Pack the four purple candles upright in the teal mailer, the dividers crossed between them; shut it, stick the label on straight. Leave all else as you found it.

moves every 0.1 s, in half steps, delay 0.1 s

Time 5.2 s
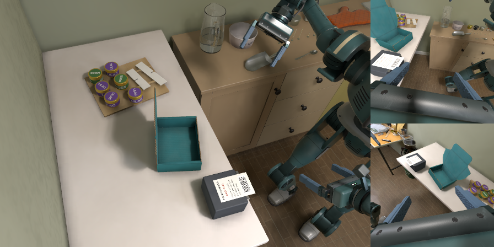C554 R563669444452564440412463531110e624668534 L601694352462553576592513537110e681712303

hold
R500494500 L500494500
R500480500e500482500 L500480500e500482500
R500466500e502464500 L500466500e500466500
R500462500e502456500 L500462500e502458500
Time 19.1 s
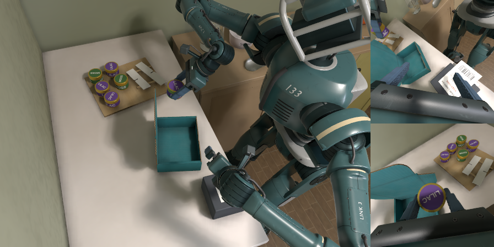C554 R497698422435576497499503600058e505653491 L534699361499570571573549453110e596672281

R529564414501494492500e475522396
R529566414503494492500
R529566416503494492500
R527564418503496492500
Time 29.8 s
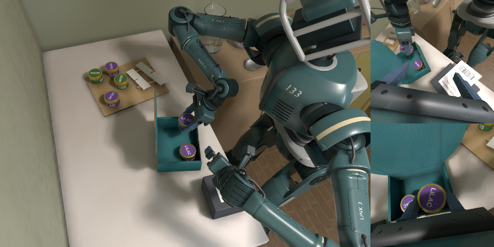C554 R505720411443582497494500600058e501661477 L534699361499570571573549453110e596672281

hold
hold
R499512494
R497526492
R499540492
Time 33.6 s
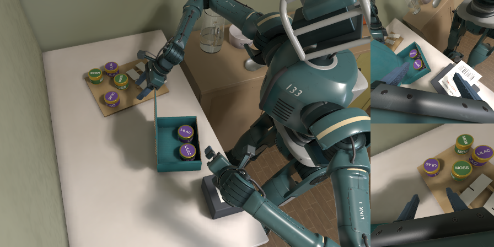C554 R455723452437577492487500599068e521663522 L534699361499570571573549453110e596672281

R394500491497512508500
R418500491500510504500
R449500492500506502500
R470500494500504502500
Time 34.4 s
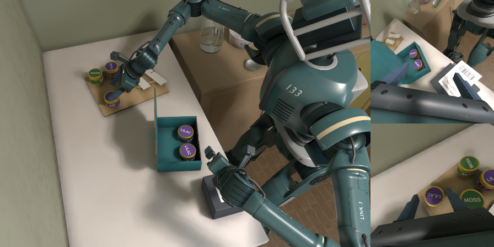C554 R435723450433574497495500600068e513664511 L534699361499570571573549453110e596672281

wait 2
R498510500
R494520500
R492532501
R490540501
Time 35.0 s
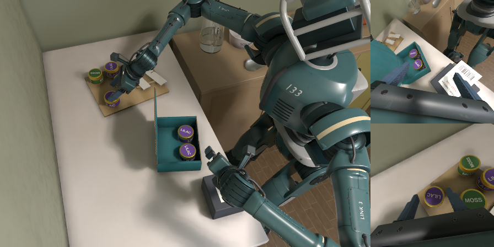C554 R434726450433574497495500600068e513665511 L534699361499570571573549453110e596672281

R492542499e489510487
R494540498
R494528500
R496520500
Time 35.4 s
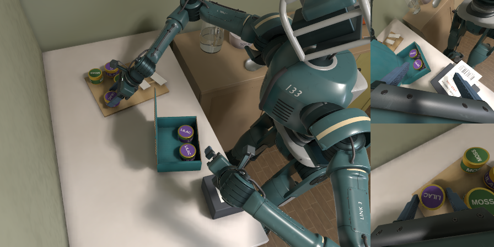C554 R432734450433574497495500600068e511668508 L534699361499570571573549453110e596672281

R498510500
hold
hold
R502500500500500500478
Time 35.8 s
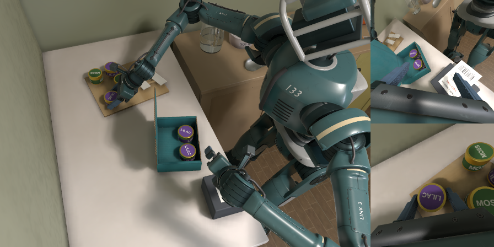C554 R432736450433574497495500600068e511668508 L534699361499570571573549453110e596672281

hold
hold
hold
hold
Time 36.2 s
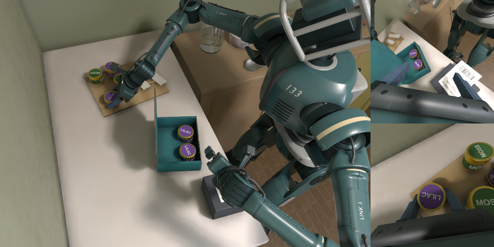C554 R432736450433574497495500600058e511668508 L534699361499570571573549453110e596672281

hold
R500482500
R502462500
R510440501500498498500
R524434502498496498500
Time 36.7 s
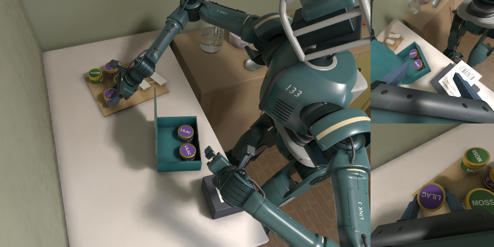C554 R433729450433574496494500600058e512665510 L534699361499570571573549453110e596672281

R554452504498494496500
R582476505499492492500
R602492500499492490500
R611498497499492490500
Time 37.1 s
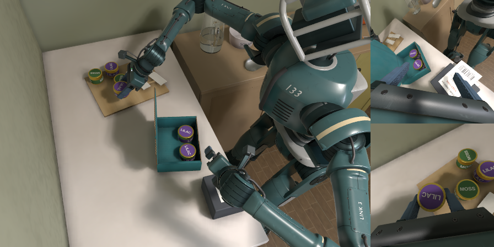C554 R449722451437577492489501599058e519663519 L534699361499570571573549453110e596672281

R613500493499492490500e535496537
R611498487499492490500e528494528
R610498479499494492500e517494515
R609496471501496492500e502496500
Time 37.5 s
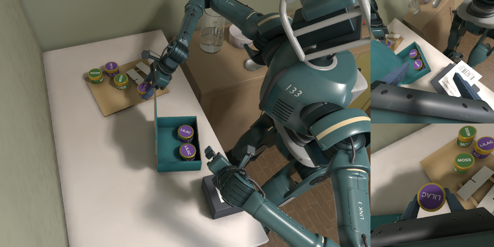C554 R472721448443581488484504599058e525662525 L534699361499570571573549453110e596671281

R602494458
R591488443502500496500
R572484426502504498500
R553486412502506502500
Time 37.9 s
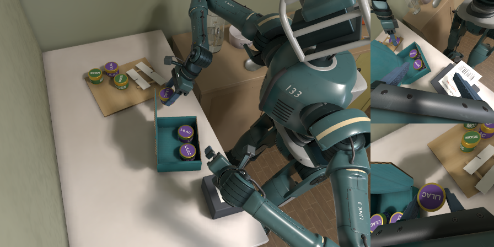C554 R491719436445583489485503599058e517660516 L534699361499570571573549453110e596672281

R528488400501506506500
R509488394501508508500
R497492391501508508500
R489498391501506510500
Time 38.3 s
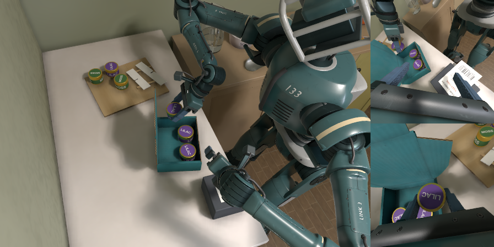C554 R494716414440580493490501600058e503658487 L534699361499570571573549453110e596672281

R485506392501504512500
R486510397499504510500e492506383
R492512421499502508500
R496510448
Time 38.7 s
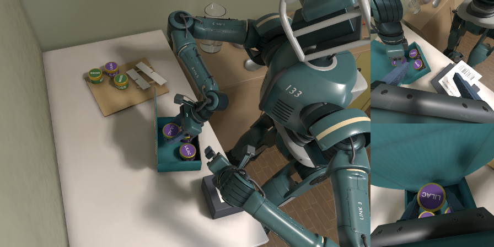C554 R492718393434575496494500600058e500659463 L534699361499570571573549453110e596672281

R496508472500500502500
R497504484500500502500
hold
R500500498
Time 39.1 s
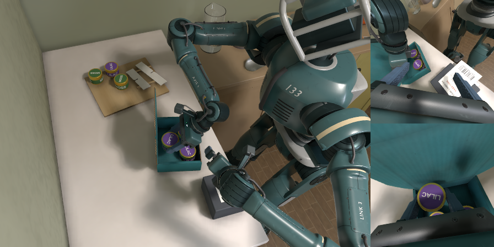C554 R491719389433574496494499600058e501661459 L534699361499570571573549453110e596672281

R500500500
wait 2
R494518500
R488536499498500500500
R488554497
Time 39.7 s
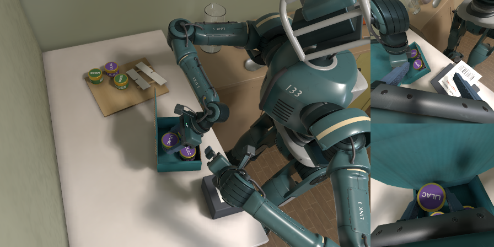C554 R491722389433574496494499600058e501663459 L534699361499570571573549453110e596672281

R492560497
R496556496
R496544498
R498528498
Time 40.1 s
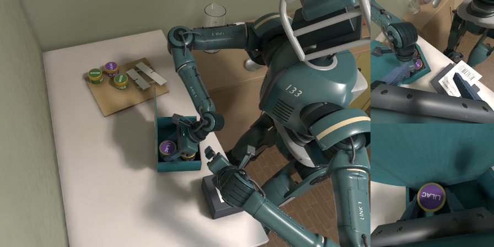C554 R489734388433574496494500600058e501669457 L534699361499570571573549453110e596672281

R500514498
hold
R500502500500500500510
R500500500500500500506
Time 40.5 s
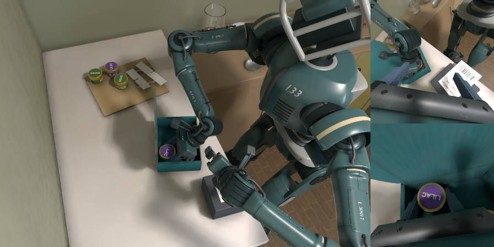C554 R489737388433574495493500600058e501671457 L534699361499570571573549453110e596672281

hold
hold
hold
hold
R502484500
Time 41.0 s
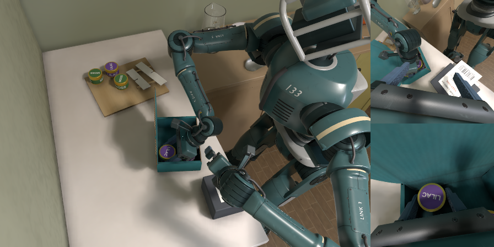C554 R489737388433574495493500600064e501671457 L534699361499570571573549453110e596672281

R504466502
R506446504
R507436511
R509444531
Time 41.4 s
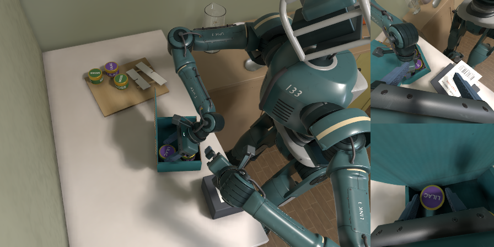C554 R490728389433574495493500600064e500665459 L534699361499570571573549453110e596672281

R510460555
R507480581498502500500
R504494599498502498504e504484599
R497502610498500498500e515486614
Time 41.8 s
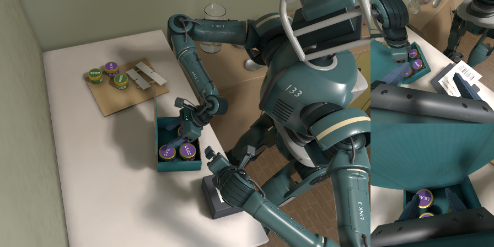C554 R492721402433574495494501600064e500661475 L534699361499570571573549453110e596672281

R491502610498500498500
R485504609
R479502609498500498500
R471502608
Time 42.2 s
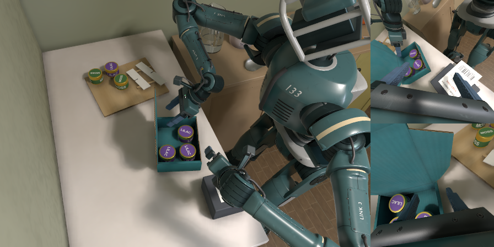C554 R489722425434575494494503600068e508660502 L534699361499570571573549453110e596672281

R465502605500502498500
R457504603
R450504598500504498500
R442502596500506500500
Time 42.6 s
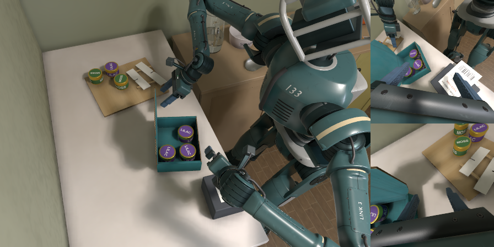C554 R482722448435576494494503600068e525662525 L534699361499570571573549453110e596672281

R434502591502506500500e562504549
R427504586502508500500
R419504580502512500500
R414504573504514502500
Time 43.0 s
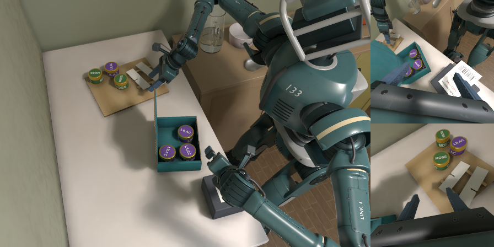C554 R467723467436576498500502600068e535663533 L534699361499570571573549453110e596672281

R408502567504514502500
R407502561504516502500
R403500558502516504500
R403498556502514504500e468490475
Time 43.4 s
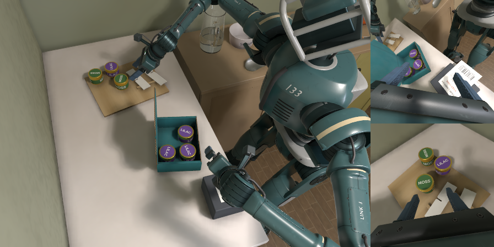C554 R448724481435576507511500599068e531663530 L534699361499570571573549453110e596672281

R407496555500514504500e464490471
R430494544
R455496530500504502500
R474496518500502500500
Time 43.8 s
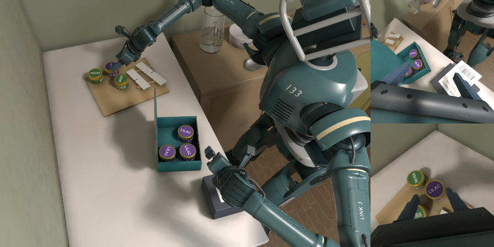C554 R431723492434574512518500598068e526662526 L534699361499570571573549453110e596672281

R485498509
R494500503
hold
R500500500
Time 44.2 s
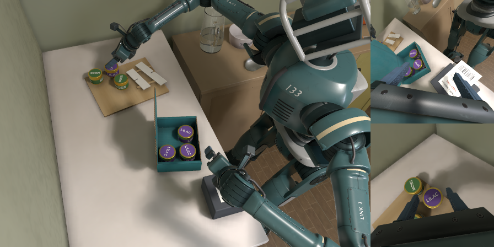C554 R428723494435575513519500598068e525662525 L534699361499570571573549453110e596672281

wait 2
R498510498
R498520496500496500500
R496532496
R494538498500496502500
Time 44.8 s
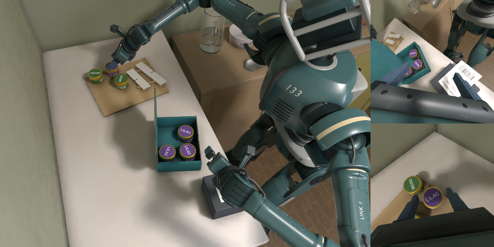C554 R428727493434575512517500599068e524663524 L534699361499570571573549453110e596672281

R494542498
R494540500
R494530500
R498520500
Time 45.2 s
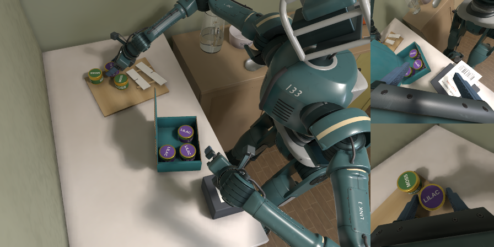C554 R426735493434574511516500599068e522665523 L534699361499570571573549453110e596672281

R500508500
R500502500
hold
R500500500500500498478
hold
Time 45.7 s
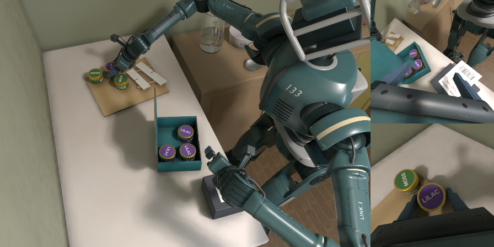C554 R426736493434574511516500599068e522666522 L534699361499570571573549453110e596672281

hold
hold
hold
hold
R500480500
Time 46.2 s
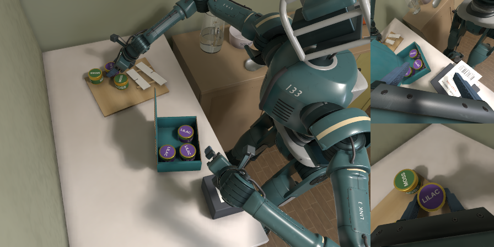C554 R426736493434575511516500599058e522666522 L534699361499570571573549453110e596672281

R502460498
R509438493
R519432486e519474516
R543442467500498498500
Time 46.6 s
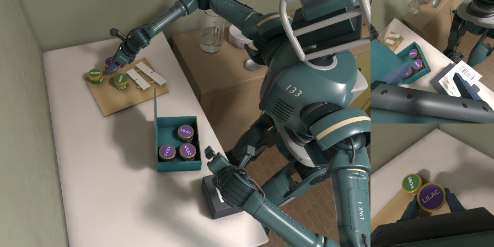C554 R428725491434574511516500599058e525662525 L534699361499570571573549453110e596672281

R568464451502498496500
R585480443502496496500
R591490441502494496500
R595498440500494496500
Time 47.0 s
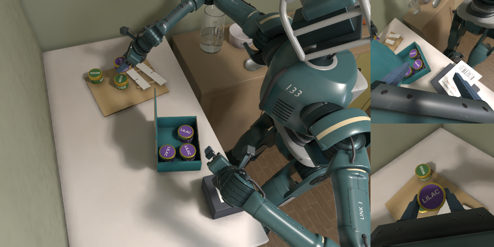C554 R445719480436576510513498599058e529661529 L534699361499570571573549453110e596672281

R597502440500492496500
R595504438500490496500
R594504435500490496500e495494494
R592504433500490496500
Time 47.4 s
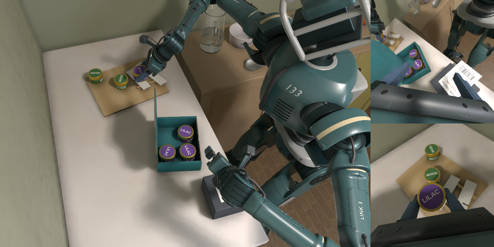C554 R465719467437577506507498600058e531661530 L534699361499570571573549453110e596672281

R590502429500490496500
R585502423498490496500
R577500418498490498500
R568498411500492500500e432480426
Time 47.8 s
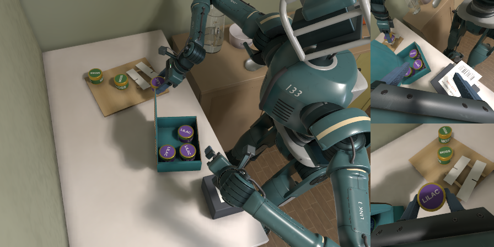C554 R482719451438578501500498600058e523659523 L534699361499570571573549453110e596672281

R558494404500492500500
R542492399500494502500
R531494396498496504500
R513498391498496506500
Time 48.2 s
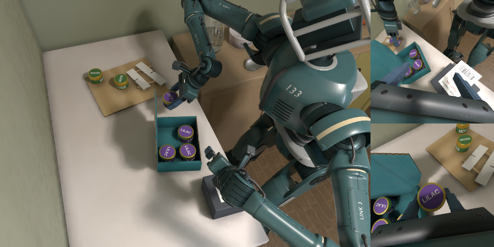C554 R492718430436577498495499600058e508656501 L534699361499570571573549453110e596672281

R499500394498496506500
R491504417498498506500
R490506447
R492506471
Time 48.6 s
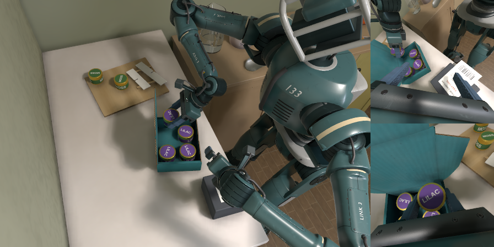C554 R491719412434575496494500600058e502657481 L534699361499570571573549453110e596672281

R495502484500498502500
R497500492
R498500498500500502500
hold
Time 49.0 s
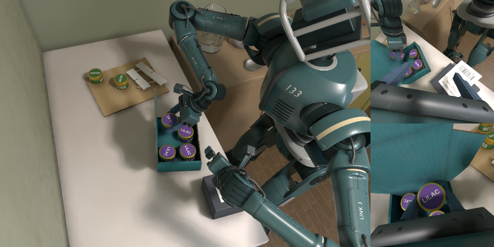C554 R490719409433574496494500600058e501657479 L534699361499570571573549453110e596672281

hold
hold
R496510498e498498498
R491524493
R489540493
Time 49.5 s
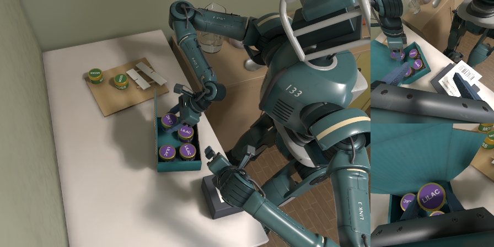C554 R490720409433574496494500600058e501658478 L534699361499570571573549453110e596671281

R490550495
R494554500
R496552502
R498542502
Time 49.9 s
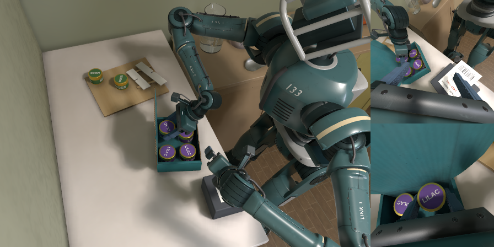C554 R488731408433574496494500600058e500664476 L534699361499570571573549453110e596671281

R498530500
R498518500
R498508502
R500504502
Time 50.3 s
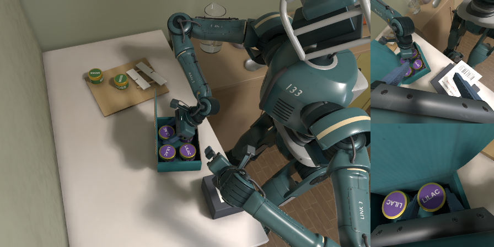C554 R487737409433574496494500600058e500667476 L534699361499570571573549453110e596671281

R500502500500500500510
R500502500500500500506
hold
hold
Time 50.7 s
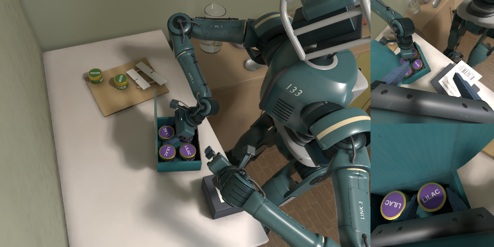C554 R487737409433574496494500600064e500667476 L534699361499570571573549453110e596671281

hold
hold
R502484500
R504466500
R506448502
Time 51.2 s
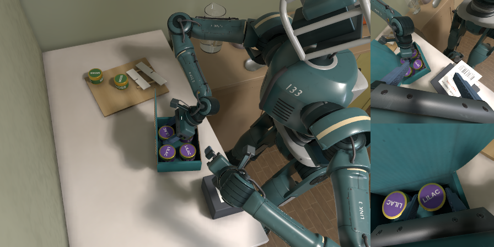C554 R488734409433574496494500600064e500666477 L534699361499570571573549453110e596671281

R507438509500502498500
R508442523497506494500
R507456543495510488500
R505476565494514479500
